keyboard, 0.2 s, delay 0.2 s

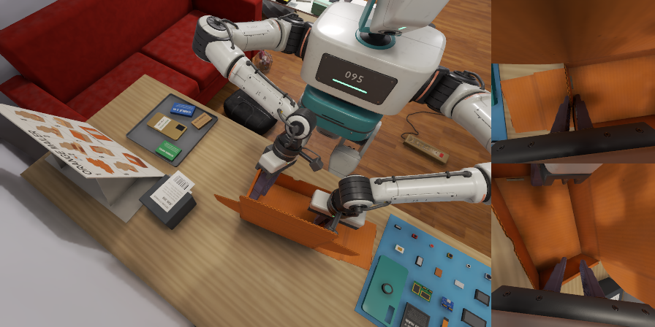R 39 660 255, -34 88 -33, -65 -47 -59, 34. L 228 720 181, -1 100 0, -91 -1 41, 13. Base. Camera 735, 0 88 48, 100 0 0

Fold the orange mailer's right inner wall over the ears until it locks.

R> f9 i1 e16 l7 x4 L> a8 w3 x1
